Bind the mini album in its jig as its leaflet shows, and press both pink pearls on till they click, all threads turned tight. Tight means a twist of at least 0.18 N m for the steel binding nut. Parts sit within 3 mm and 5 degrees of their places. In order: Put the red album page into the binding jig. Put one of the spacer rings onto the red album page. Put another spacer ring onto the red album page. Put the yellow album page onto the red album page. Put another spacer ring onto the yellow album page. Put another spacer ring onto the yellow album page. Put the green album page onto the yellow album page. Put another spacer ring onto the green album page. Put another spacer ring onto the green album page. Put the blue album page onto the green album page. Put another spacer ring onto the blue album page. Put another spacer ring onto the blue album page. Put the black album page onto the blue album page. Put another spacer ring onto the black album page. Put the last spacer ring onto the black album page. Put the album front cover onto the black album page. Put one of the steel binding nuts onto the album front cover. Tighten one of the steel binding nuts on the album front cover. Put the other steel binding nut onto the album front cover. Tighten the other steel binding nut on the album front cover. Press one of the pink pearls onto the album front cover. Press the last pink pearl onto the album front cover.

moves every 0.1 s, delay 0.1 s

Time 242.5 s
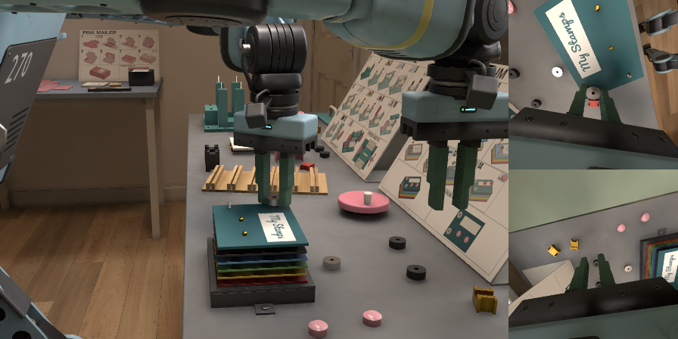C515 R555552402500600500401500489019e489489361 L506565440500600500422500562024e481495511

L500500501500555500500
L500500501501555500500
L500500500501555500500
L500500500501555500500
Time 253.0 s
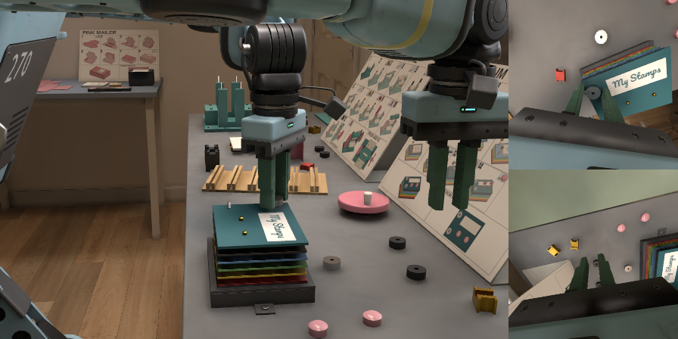C515 R555552402500600500401500489019e489489361 L506565440500600499460499409033e481494511

L500500500500445501500
L500500500500445500500
L500500500500445500500
L500500500500445500500
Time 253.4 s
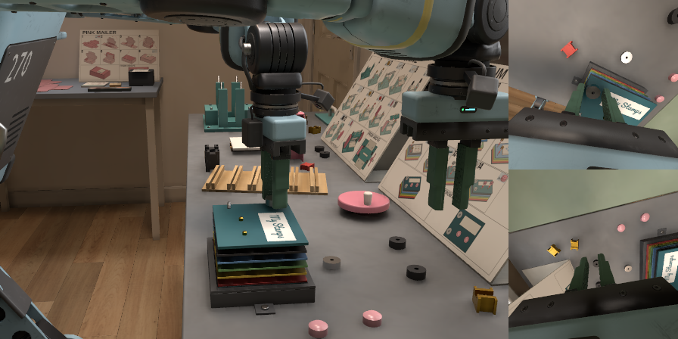C515 R555552402500600500401500489019e489489361 L506565440500600500540500409033e481494511

L500500500500445500500
L500500500499445500500e501497499
L500500500499445501500
L500500500500445501500
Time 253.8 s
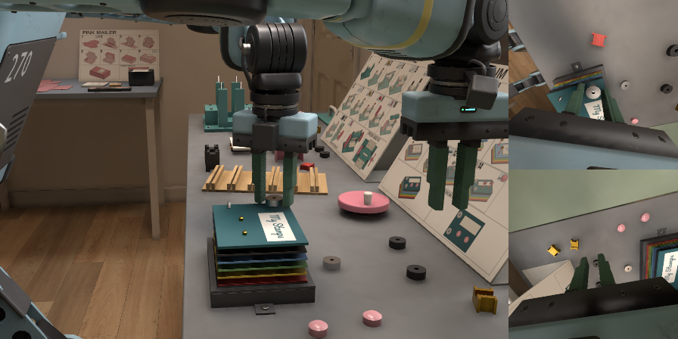C515 R555552402500600500401500489019e489489361 L506565440500600499595500469033e481494511

L500500500500445501500
L500500500500445500500
L500500500500445500500
L500500500500445500500
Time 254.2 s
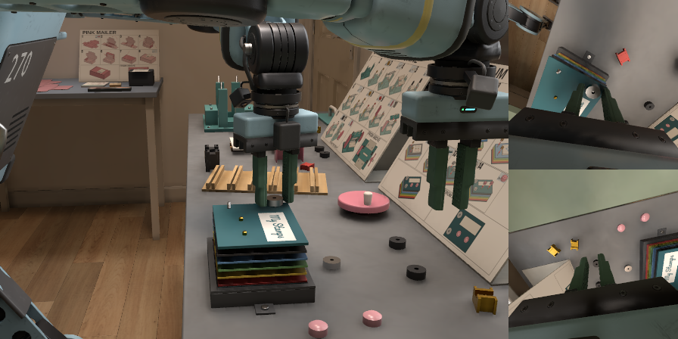C515 R555552402500600500401500489019e489489361 L506565440499600499587501549033e481494511

L500500500500445501500
L500500500500445501500
L500500500500445500500e500497500
L500500500500445500500
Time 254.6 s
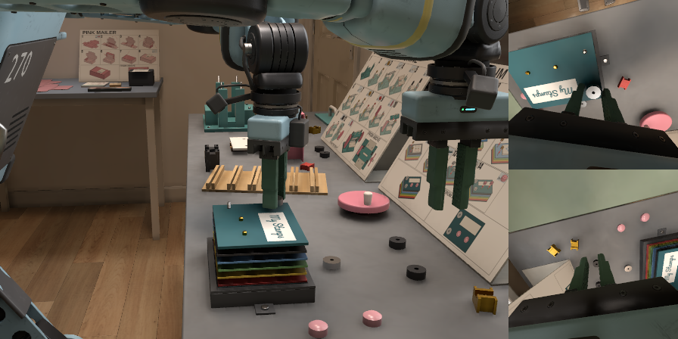C515 R555552402500600500401500489019e489489361 L506565440499600499522501598033e481494511

L500500500500445501500
L500501500500445501500
L500500500500445501500
L500500500500445500500
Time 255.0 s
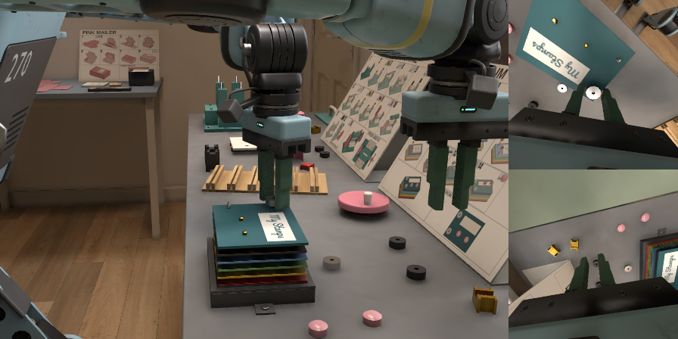C515 R555552402500600500401500489019e489489361 L506565440499600499443501582033e481494511

L500500500500446500500
L500500500500455501500e500497500
L500500500500466501500
L500500500500481500500
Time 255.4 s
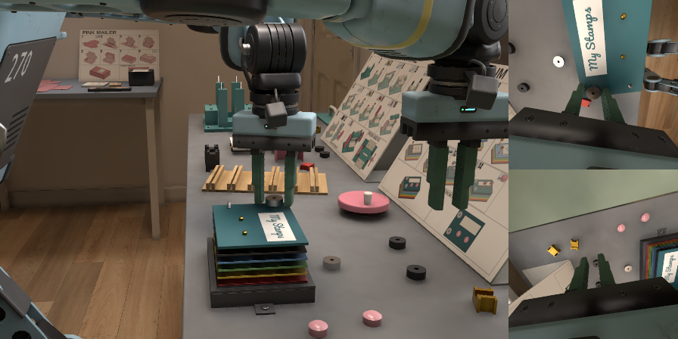C515 R555552402500600500401500489019e489489361 L506565440500600499402500519033e481494511

hold
L500500500500499500500
hold
hold
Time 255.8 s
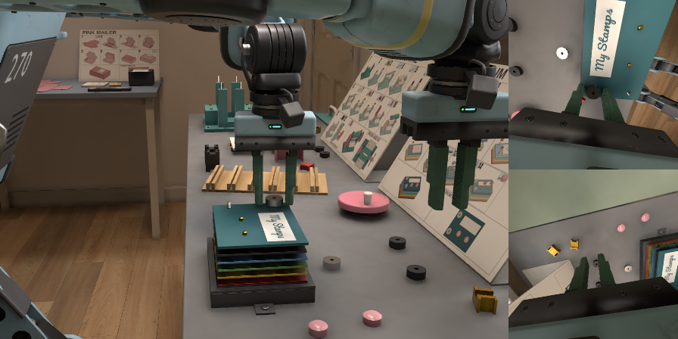C515 R555552402500600500401500489019e489489361 L506565440500600499400500502033e481493511

L500500500500506500467
L500500500500514500500
L500500500500531500500
L500500500500547499500
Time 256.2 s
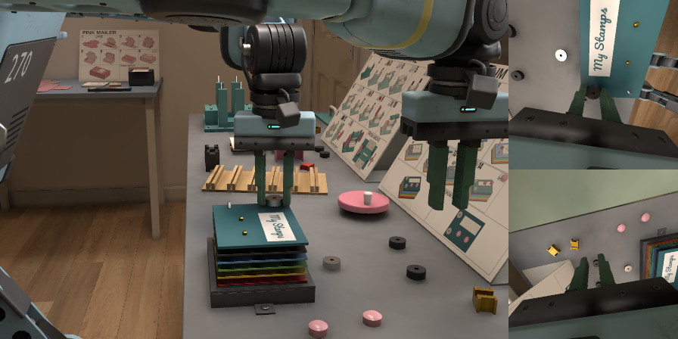C515 R555552402500600500401500489019e489489361 L506565440500600499401500511025e481493511

L500500500500554499500
L500500500501555499500
L501500500500555499500
L501500500500555499500
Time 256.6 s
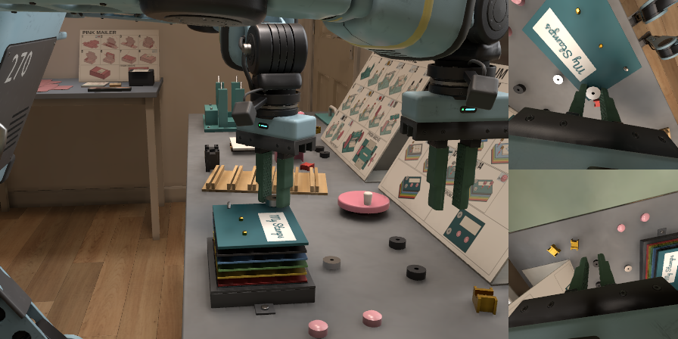C515 R555552402500600500401500489019e489489361 L506565440499600499436500577025e481494511

L500500500500555499500
L500500500500555499500
L500499500500555499500
L500499500500555499500
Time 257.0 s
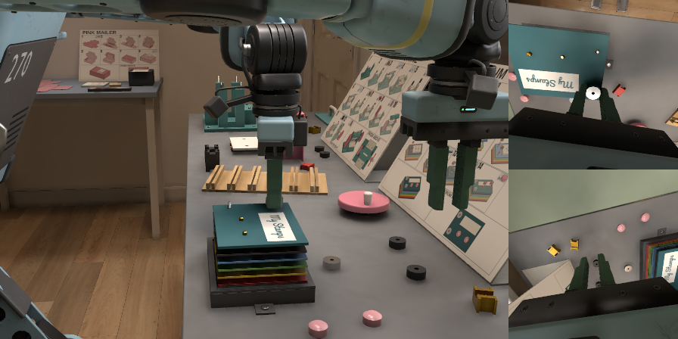C515 R555552402500600500401500489019e489489361 L506565440499600499514501599025e481494511

L500500499500555499500
L501500499499555499500
L500500499499555499500
L500499500500556499500
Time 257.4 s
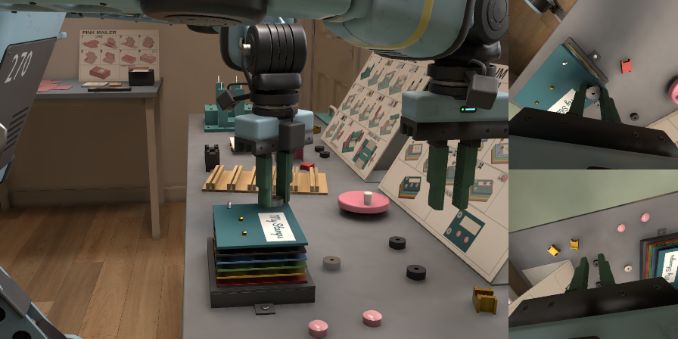C515 R555552402500600500401500489019e489489361 L506565440500600499582501557025e481494511

L500499500500556499500
L500500500500555499500e500496500
L500500500500555499500
L500500500500555499500
